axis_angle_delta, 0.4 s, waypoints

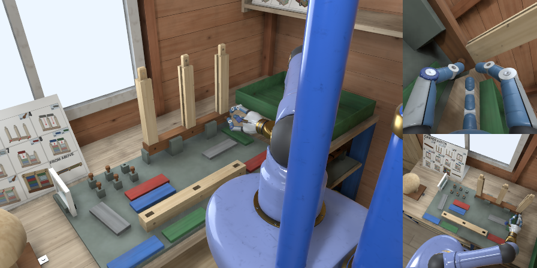R 599 -337 858, 99 1 -11, 7 -87 49, 23, tips 0 -20 146, 17 10 146, -17 10 146. Base. Camera -272 500 1519, 67 -52 -53, -63 -78 -3

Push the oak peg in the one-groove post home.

position: 0.4 0.0 0.0; rotation: -0.67 -0.25 -0.70 0.1; gripper: 2.3; thumb: 0.0 0.0 0.0; index: 0.0 0.0 -0.1; middle: 0.0 0.0 0.0
base: 0.0 0.0 0.0
